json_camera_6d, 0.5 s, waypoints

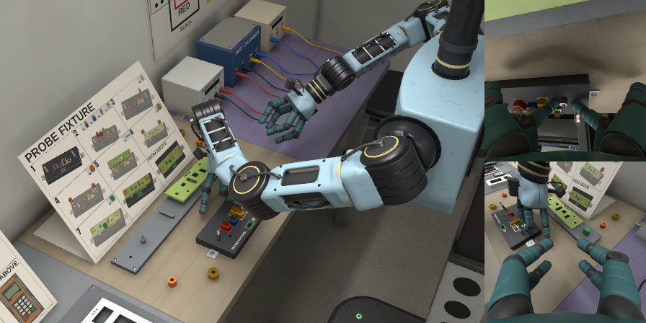R 75 -85 1539, -76 62 17, -36 -62 70, 33, tips 19 -25 131, 19 24 131, -19 29 129, -19 -30 129. L -21 86 1478, 26 88 39, 63 -47 62, 112, tips 19 92 115, 19 -92 115, -19 -17 131, -19 16 127. Base. Camera 1080, 0 -74 -67
{"right": {"position": [0.075, -0.085, 1.539], "rotation": [-0.537, -0.473, -0.698, -0.358, -0.622, 0.696], "gripper": 0.033, "thumb": [0.019, -0.025, 0.131], "index": [0.019, 0.024, 0.131], "middle": [-0.019, 0.029, 0.129], "ring": [-0.019, -0.030, 0.129]}, "left": {"position": [-0.021, 0.086, 1.478], "rotation": [-0.732, -0.084, 0.676, 0.628, -0.467, 0.622], "gripper": 0.112, "thumb": [0.019, 0.092, 0.115], "index": [0.019, -0.092, 0.115], "middle": [-0.019, -0.017, 0.131], "ring": [-0.019, 0.016, 0.127]}, "base": [0.000, 0.000, 0.000]}

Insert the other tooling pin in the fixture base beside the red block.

{"right": {"position": [0.075, -0.084, 1.539], "rotation": [-0.538, -0.472, -0.698, -0.358, -0.622, 0.696], "gripper": 0.032, "thumb": [0.019, -0.025, 0.131], "index": [0.019, 0.024, 0.131], "middle": [-0.019, 0.030, 0.129], "ring": [-0.019, -0.031, 0.128]}, "left": {"position": [-0.043, 0.063, 1.439], "rotation": [-0.763, -0.182, 0.621, 0.622, -0.470, 0.626], "gripper": 0.112, "thumb": [0.019, 0.092, 0.116], "index": [0.019, -0.092, 0.115], "middle": [-0.019, -0.017, 0.131], "ring": [-0.019, 0.015, 0.128]}, "base": [0.000, 0.000, 0.000]}
